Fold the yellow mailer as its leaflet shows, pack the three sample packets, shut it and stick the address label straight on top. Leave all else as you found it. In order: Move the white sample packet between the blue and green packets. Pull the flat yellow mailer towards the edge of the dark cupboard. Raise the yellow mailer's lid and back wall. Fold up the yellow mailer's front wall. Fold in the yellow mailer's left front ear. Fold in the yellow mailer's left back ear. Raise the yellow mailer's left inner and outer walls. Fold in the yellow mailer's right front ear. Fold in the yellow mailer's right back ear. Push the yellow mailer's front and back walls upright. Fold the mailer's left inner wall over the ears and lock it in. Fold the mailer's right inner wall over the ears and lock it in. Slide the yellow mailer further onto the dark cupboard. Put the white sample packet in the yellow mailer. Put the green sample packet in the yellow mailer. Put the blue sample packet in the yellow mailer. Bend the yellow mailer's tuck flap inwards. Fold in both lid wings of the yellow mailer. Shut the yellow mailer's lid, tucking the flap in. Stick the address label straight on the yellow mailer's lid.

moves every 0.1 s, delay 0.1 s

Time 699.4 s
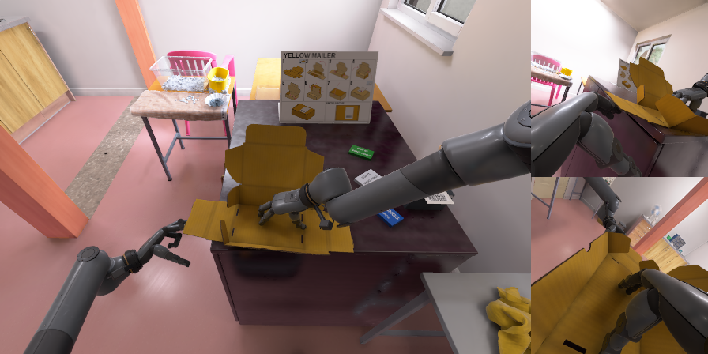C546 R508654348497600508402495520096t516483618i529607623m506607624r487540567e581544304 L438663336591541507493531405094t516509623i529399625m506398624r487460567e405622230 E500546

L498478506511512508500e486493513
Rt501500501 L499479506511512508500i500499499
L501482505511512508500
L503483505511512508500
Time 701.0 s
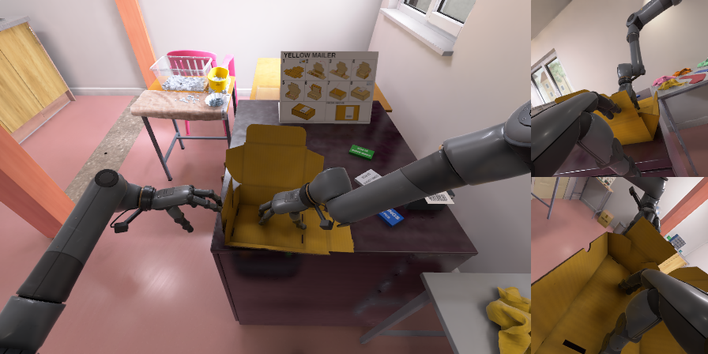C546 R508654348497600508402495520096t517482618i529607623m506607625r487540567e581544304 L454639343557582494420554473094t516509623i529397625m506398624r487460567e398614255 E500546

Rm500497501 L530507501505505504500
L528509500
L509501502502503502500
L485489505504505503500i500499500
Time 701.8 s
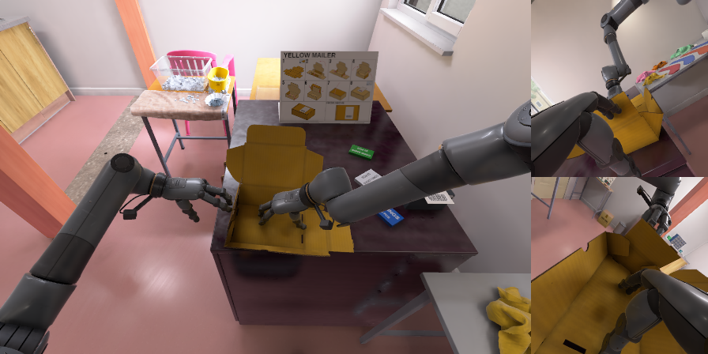C546 R508654348497600508402495520096t517482618i529607623m506607624r487540567e581544304 L456635345547588498412547494094t516509623i529399625m506398624r487460567e398611262 E500546

L477492506502503502500
L492497503501501501500
L499501502
hold
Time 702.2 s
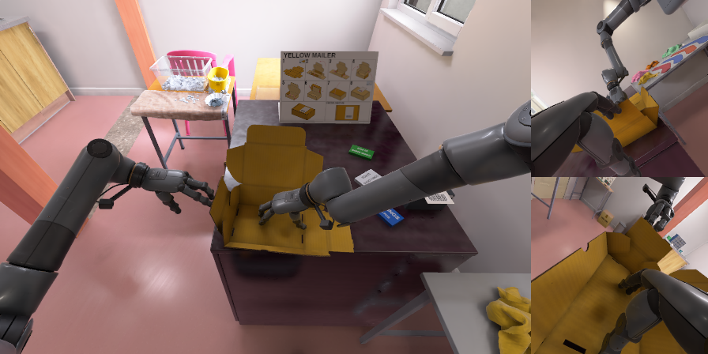C546 R508654348497600508402495520096t517482618i529607623m506607625r487540567e581544304 L446631347544590500410544500094t516509623i529399625m506398624r487460567e394607264 E500546

hold
L504490502500500506500t501503499i500496499m500496500
L508479503500499512500t501504499i501494498m500495500
L510476504500499514500
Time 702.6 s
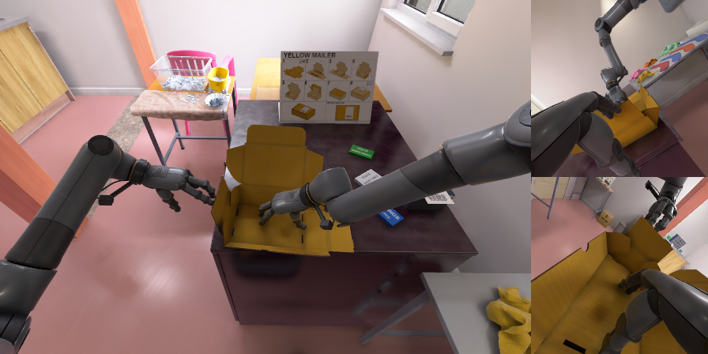C546 R508654348497600508402495520096t517483618i529607623m506607625r487540567e582544304 L447628347538592500408538500096t517510623i529397624m506396624r487460567e393606265 E500546

R502504500 L511478503500499514500
R501486500498502497500 L513482504500499513500
R500466499499503497500m500496501 L518487504501499511500i500501500
R500454498499504499500t500503503m500500499 L522492502502499508500
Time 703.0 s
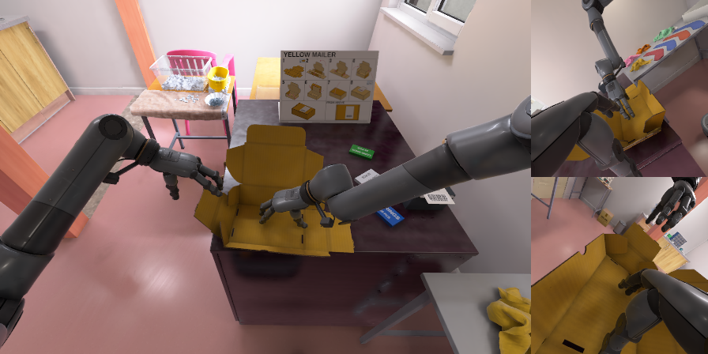C546 R508649347498600507402497521096t517483619i529606623m506605626r487540567e581540302 L452619348519598501402519499096t517513622i529393623m506393624r487460567e391600269 E500546

R506455495499505501500t500504503m500502498 L526496500502499506500
R521465494497508503500m500503499 L529499501502499506500
R537477494494510505500 L531501503503500506500
R542484495494511507500e527488475 L530502504503500505500
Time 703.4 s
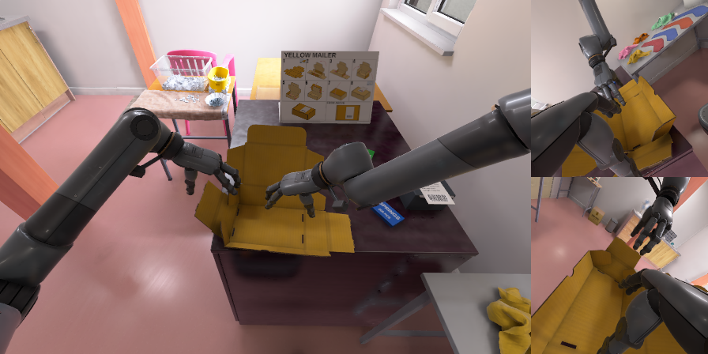C546 R515632345496600505405495531096t517487622i529607623m506607625r487540567e584524296 L463618349508600504400508498096t517513622i529398625m506393624r487460567e395599276 E500546

R540487495494511507500e540505471 L527502503502499505500
R530492495495507505500e532510477 L519501501502499503500
R514497496e513505490 L508500500501500501500
hold
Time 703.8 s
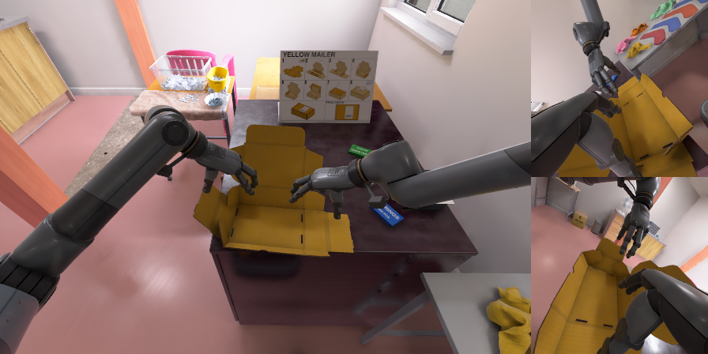C546 R528627343487599498411489544096t517487622i529607623m506607625r487540567e596523285 L472618350502600507400502497096t517513622i529398625m506393624r487460567e398598281 E500546

R497500501
L498501500
hold
R502500500500501500500
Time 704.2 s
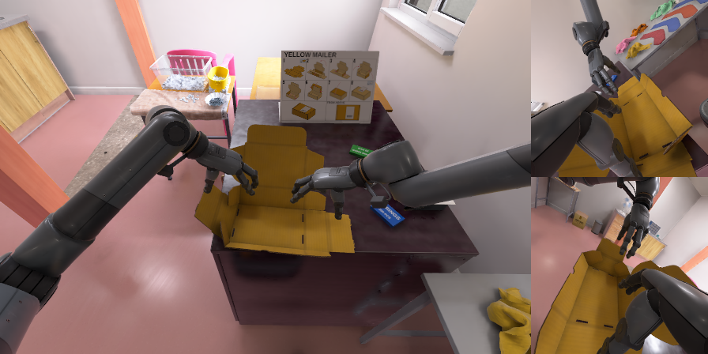C546 R529627343487599498411490544096t517487622i529607623m506607625r487540567e598523284 L473619350502600507400503497096t517513622i529398625m506393624r487460567e400598281 E500546

L501499498
L500499498
hold
R500500500
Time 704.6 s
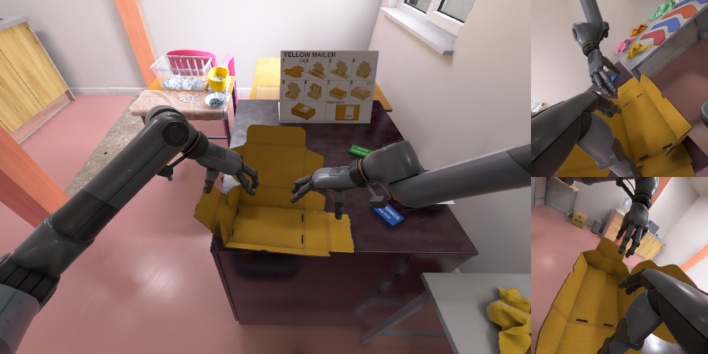C546 R529627343487599498411490544096t517487622i529607623m506607625r487540567e598523284 L473618350502600507400503497096t517513622i529398625m506393624r487460567e399598281 E500546

hold
hold
hold
hold
hold
